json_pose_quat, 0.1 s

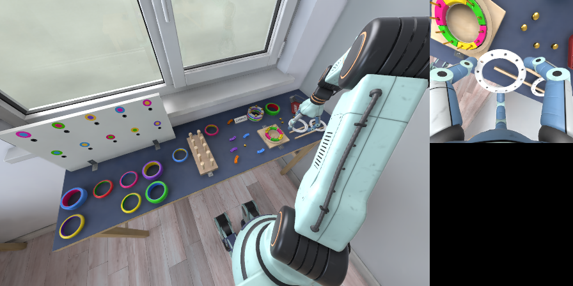R 324 -402 88, 0 1 -100, 0 -100 -1, 88, tips 0 -55 147, 45 24 147, -44 24 147. Base. Camera 43 182 640, 51 -22 -83, -39 -92 0
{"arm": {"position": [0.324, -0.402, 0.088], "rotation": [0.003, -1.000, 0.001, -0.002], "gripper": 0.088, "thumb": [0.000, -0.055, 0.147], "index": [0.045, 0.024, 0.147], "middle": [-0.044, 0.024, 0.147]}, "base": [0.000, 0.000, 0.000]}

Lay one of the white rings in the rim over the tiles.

{"arm": {"position": [0.330, -0.357, 0.097], "rotation": [0.004, -1.000, 0.009, 0.002], "gripper": 0.073, "thumb": [0.000, -0.045, 0.146], "index": [0.034, 0.017, 0.146], "middle": [-0.033, 0.016, 0.146]}}
